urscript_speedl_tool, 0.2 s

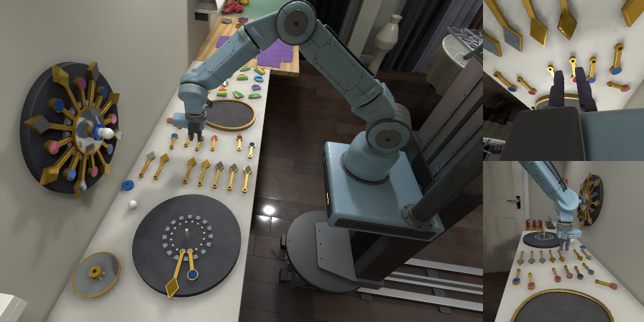R -116 624 681, 0 100 1, -99 0 14, 17. Base. Camera 1514, 4 73 68, 100 -6 0

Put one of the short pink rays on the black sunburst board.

speedl(in_tool([-0.212, 0.028, 0.090, 0.00, 0.00, 0.00]), a=5)
rq_move(196)
set_base([0.000, 0.000, 0.00])
